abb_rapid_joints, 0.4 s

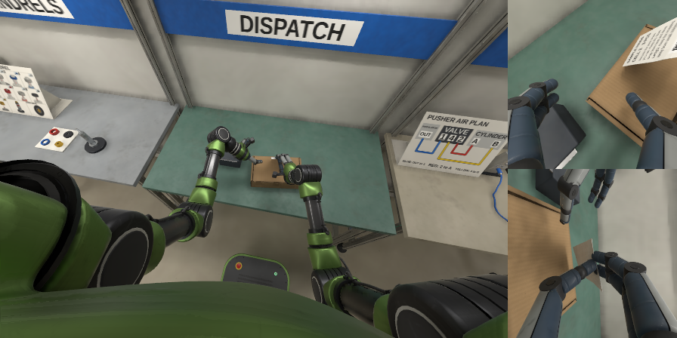R joints -17 0 104 12 -78 -8, 592 -15 1044, 79 46 -40, 42 6 91, 0, tips 0 -2 142, 12 8 146, -12 8 147. L joints 3 16 79 47 -98 25, 643 116 998, 57 -39 -73, -72 -67 -20, 99, tips 0 59 146, 12 -57 147, -12 -57 147. Torso joints 789. Base. Camera 101 13 1778, 49 9 -87, 19 -98 0
T_ROB_R: MoveAbsJ [-16.6,-0.5,103.7,12.0,-78.3,-7.6], vmax, fine, tool0;
T_ROB_R: g_MoveTo 0.0;
T_ROB_R: Set_thumb [0.0,-2.1,142.4];
T_ROB_R: Set_index [11.5,7.6,146.4];
T_ROB_R: Set_middle [-11.5,8.2,147.0];
T_ROB_L: MoveAbsJ [3.4,16.1,79.3,46.8,-97.5,25.3], vmax, fine, tool0;
T_ROB_L: g_MoveTo 99.2;
T_ROB_L: Set_thumb [0.0,59.0,145.6];
T_ROB_L: Set_index [11.5,-57.3,147.0];
T_ROB_L: Set_middle [-11.5,-57.3,147.1];
Set_torso [789.4];
Set_base [0.0,0.0,0.0];

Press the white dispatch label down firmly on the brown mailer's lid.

T_ROB_R: MoveAbsJ [-16.6,0.0,103.1,11.8,-78.2,-7.4], vmax, fine, tool0;
T_ROB_R: Set_thumb [0.0,17.0,132.1];
T_ROB_R: Set_index [11.5,-18.3,130.4];
T_ROB_R: Set_middle [-11.5,-20.8,129.0];
T_ROB_L: MoveAbsJ [3.4,16.1,79.2,46.8,-97.5,25.3], vmax, fine, tool0;
T_ROB_L: g_MoveTo 99.3;
T_ROB_L: Set_thumb [0.0,59.2,145.5];
T_ROB_L: Set_index [11.5,-56.9,146.8];
T_ROB_L: Set_middle [-11.5,-56.9,147.0];
